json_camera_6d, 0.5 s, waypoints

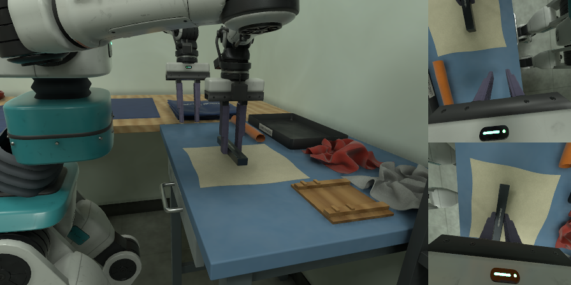R 42 13 685, -3 95 31, 97 -5 25, 24. L -77 -74 868, 3 99 12, -97 5 -25, 36. Base. Camera 1087, 3 -95 -31
{"right": {"position": [0.042, 0.013, 0.685], "rotation": [-0.253, -0.310, 0.917, 0.967, -0.052, 0.249], "gripper": 0.024}, "left": {"position": [-0.077, -0.074, 0.868], "rotation": [0.253, 0.105, -0.962, -0.967, 0.055, -0.248], "gripper": 0.036}, "base": [0.000, 0.000, 0.000]}

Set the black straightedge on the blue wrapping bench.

{"right": {"position": [0.028, 0.028, 0.699], "rotation": [-0.253, -0.313, 0.915, 0.967, -0.051, 0.250], "gripper": 0.000}, "left": {"position": [-0.077, -0.075, 0.868], "rotation": [0.253, 0.105, -0.962, -0.967, 0.055, -0.248], "gripper": 0.036}, "base": [0.000, 0.000, 0.000]}
